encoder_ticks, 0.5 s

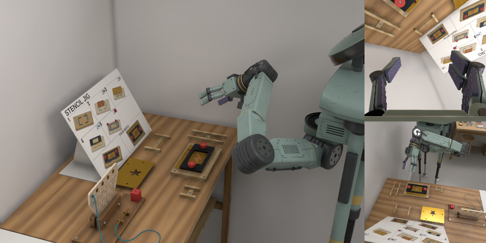R joints -74 105 47 139 97 87 141, 645 -7 242, 79 -1 -62, 33 85 40, 90. Torso joints 570. Base. Camera -104 1495 1048, 44 -76 -47, -86 -51 1
1201,3238,2584,3628,3146,3039,3652,90,570,0,0,2048

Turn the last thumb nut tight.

1194,3235,2572,3643,3169,3031,3643,90,570,0,0,2048
